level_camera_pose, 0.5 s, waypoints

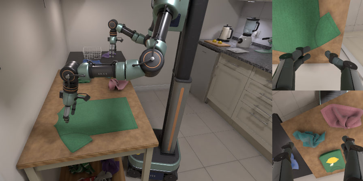R -170 417 1333, 0 100 0, -9 0 -100, 126, tips 0 -75 146, 12 74 147, -12 74 147. L -291 494 589, -21 98 2, 9 4 -100, 38, tips 0 28 146, 12 -27 147, -12 -27 147. Base. Camera 632, 3 50 87, 100 -5 0
R457604583500600500491500400126t500500500i500500500m500500500 L427624397479598502509504400038t500500500i500500500m500500500 B500500500

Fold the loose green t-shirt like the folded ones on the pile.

L436642380499600500509500400038
